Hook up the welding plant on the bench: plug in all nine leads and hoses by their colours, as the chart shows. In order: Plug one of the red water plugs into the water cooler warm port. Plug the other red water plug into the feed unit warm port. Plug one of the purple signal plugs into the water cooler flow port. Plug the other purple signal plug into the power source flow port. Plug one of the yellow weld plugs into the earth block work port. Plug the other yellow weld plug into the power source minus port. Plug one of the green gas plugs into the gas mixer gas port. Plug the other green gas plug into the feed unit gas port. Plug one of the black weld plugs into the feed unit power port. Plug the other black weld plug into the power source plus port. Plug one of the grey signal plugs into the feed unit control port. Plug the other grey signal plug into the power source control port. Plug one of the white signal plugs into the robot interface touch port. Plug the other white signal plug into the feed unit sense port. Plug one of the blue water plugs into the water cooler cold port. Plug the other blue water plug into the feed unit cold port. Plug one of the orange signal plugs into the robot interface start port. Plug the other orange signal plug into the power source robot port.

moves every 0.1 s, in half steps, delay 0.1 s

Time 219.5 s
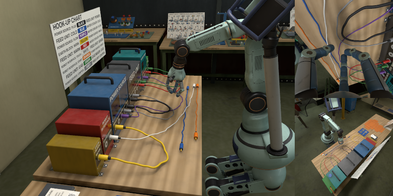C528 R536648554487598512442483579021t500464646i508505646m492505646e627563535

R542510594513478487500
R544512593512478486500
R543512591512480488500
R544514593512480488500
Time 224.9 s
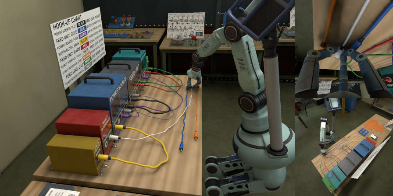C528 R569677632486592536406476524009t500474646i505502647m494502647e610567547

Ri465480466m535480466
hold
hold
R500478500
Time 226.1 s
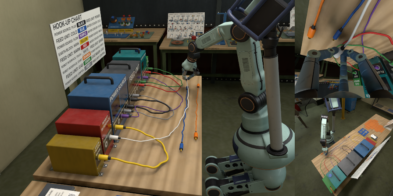C528 R556659623478592532403478498007t500476645i504502646m494502647e615565538

R444472461502464499500
R441474461502464499500
R443480460502462499500
R444486461503462501500
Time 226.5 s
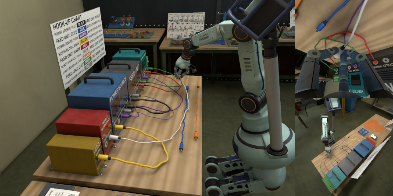C528 R542652613470592526408480467007t500476645i504502647m495502647e616565537

R444488461503462501500
R444492461502464499500
R444496461502462499500
R444502461503462501500
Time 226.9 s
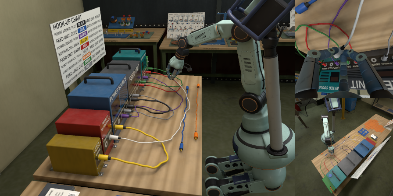C528 R531650605465592520419481444007t500476645i504502647m495502647e615565538

R445506463503464501500
R445510463503462501500
R445514463501462502500
R445518463502462503500
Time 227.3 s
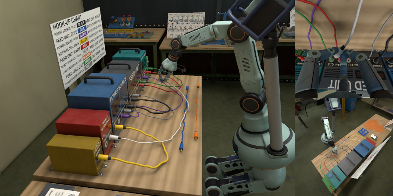C528 R517651595461591510441483421007t500476645i504502647m495502647e609567542

R445520463504464502500
R445518463503464501500
R443520464501464502500
R442524469502466503500
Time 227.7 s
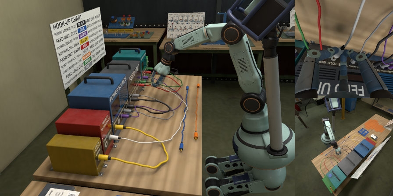C528 R506655587459591502463485409007t500476645i504502647m495502647e603569545

R443530476501472502500
R454532490501484502500
R465530500
R483516503
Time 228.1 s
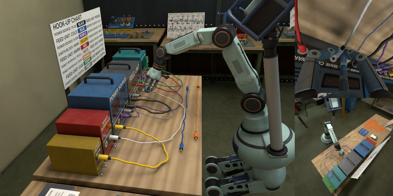C528 R495661582458591494482486403007t500476645i504502647m495502647e593574549

hold
R500500500
hold
hold
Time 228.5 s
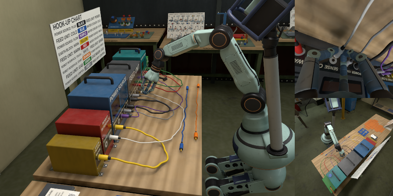C528 R492664582458590494482485403007t500476645i504502647m495502647e591576550

hold
hold
R494496501499498494500
R485494502498496489500
R480494502497496488500
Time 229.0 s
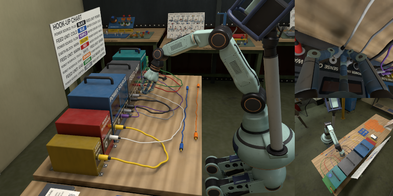C528 R491663582460591493483485403007t500476645i504502647m495502647e590576550

R480494502497498488500
R483494503498498492500
R483498503
R486500504
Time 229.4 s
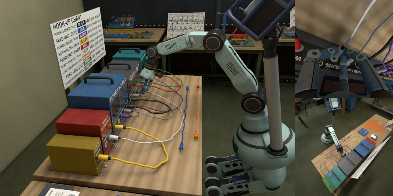C528 R488662583467594491484485402007t500476645i504502647m495502647e585581553

R489500502
hold
Rt500523489i468482470m533482470
R498500501t500519492i472484476m529484476
Rt500515494i476487481m525487481
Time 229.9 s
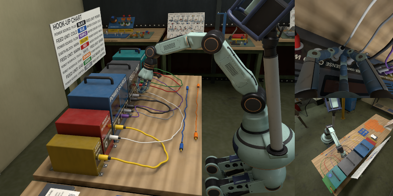C528 R486662583467594491484485402007t500476645i504502647m495502647e583582553

Rt500511496i481489486m520489486
R497500499500502504500t500507498i486492491m515492491
R496500500502502508500t500503500i491496495m509496495
R489500502502502508500t500503499i491496495
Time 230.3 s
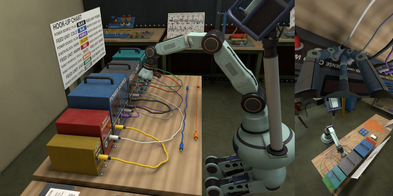C528 R486662583466594491483485403008t500475646i505502647m495502647e583582553

R483500503
R481502504t500503499m510497495
R483502503t500503499i489497494m512497494
R489500502t500501502i498502500m502503500
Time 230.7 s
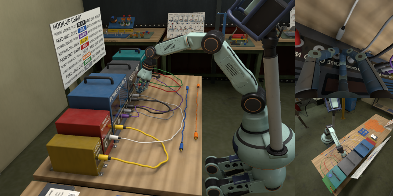C528 R482662584463593492483485403006t500479645i506499647m494499647e582583554

hold
Rt500501502m501503500
Rt500504501
Rt500505500
